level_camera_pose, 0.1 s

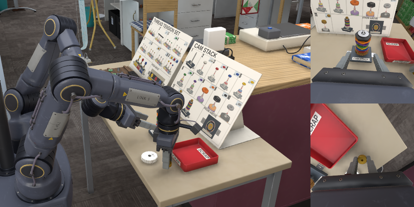R 48 689 943, 0 100 0, -27 0 -96, 26. L -16 647 1128, 79 50 36, 41 0 -91, 66. Base. Camera 723, 1 45 89, 100 -1 0
R512672486500600500473500404026 L496662532579550536541500409066 B500500500

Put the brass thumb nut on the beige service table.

R512676484500600500470500405000 L496662532579550535541501409066
